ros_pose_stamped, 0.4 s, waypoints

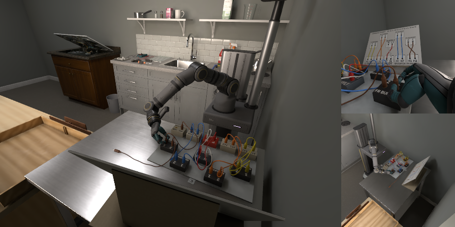R 578 -143 133, 12 81 -58, 98 0 20, 2, tips 21 29 90, 16 48 91, 5 38 53. Base. Camera 1104 146 621, -78 -40 -49, -47 89 1
pose: {position: {x: 0.5784, y: -0.1430, z: 0.1330}, orientation: {x: -0.595, y: -0.659, z: -0.382, w: 0.257}}
gripper: {position: 0.0018}
thumb: {thumb_x: 0.0205, thumb_y: 0.0286, thumb_z: 0.0898}
index: {index_x: 0.0161, index_y: 0.0483, index_z: 0.0911}
middle: {middle_x: 0.0054, middle_y: 0.0375, middle_z: 0.0528}
base: {forward: 0.0000, left: 0.0000, turn_left: 0.000}

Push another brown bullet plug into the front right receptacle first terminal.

pose: {position: {x: 0.5791, y: -0.1424, z: 0.1326}, orientation: {x: -0.595, y: -0.659, z: -0.382, w: 0.257}}
gripper: {position: 0.0108}
thumb: {thumb_x: 0.0182, thumb_y: 0.0210, thumb_z: 0.0908}
index: {index_x: 0.0143, index_y: 0.0562, index_z: 0.0911}
middle: {middle_x: 0.0054, middle_y: 0.0365, middle_z: 0.0547}
base: {forward: 0.0000, left: 0.0001, turn_left: 0.000}
